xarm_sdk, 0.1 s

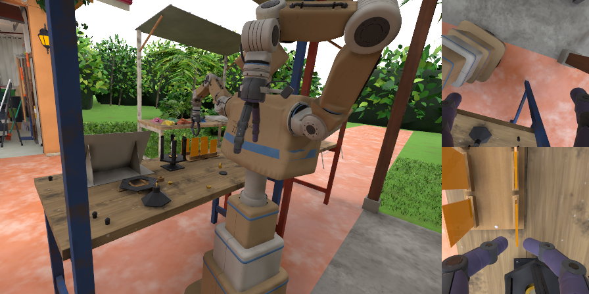R -33 -760 210, 0 1 -100, -19 98 1, 17, tips 0 -17 146, 0 17 147. L 315 284 410, 0 0 -100, 82 57 0, 126, tips 0 75 146, 0 -74 147. Base. Camera 640 673 515, -52 -82 -24, -85 52 9
right.set_servo_cartesian([-33.2, -760.2, 210.1, 179.6, -0.1, -168.8])
right.set_gripper_position(117)
right.move_thumb(0.0, -16.9, 145.8)
right.move_index(0.0, 17.0, 146.6)
left.set_servo_cartesian([314.9, 283.5, 409.9, 179.9, 0.1, 125.0])
left.set_gripper_position(850)
left.move_thumb(0.0, 75.0, 146.2)
left.move_index(0.0, -74.0, 146.6)
base.move(0.0, 0.0, 0.0)

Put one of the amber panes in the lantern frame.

right.set_servo_cartesian([-36.5, -762.6, 189.2, 180.2, -0.3, -165.6])
right.set_gripper_position(120)
right.move_thumb(0.0, -17.1, 145.9)
right.move_index(0.0, 17.4, 146.7)
left.set_servo_cartesian([314.7, 283.6, 409.9, 179.9, 0.1, 125.0])
left.move_thumb(0.0, 75.0, 146.1)
base.move(-0.1, -0.1, 0.0)
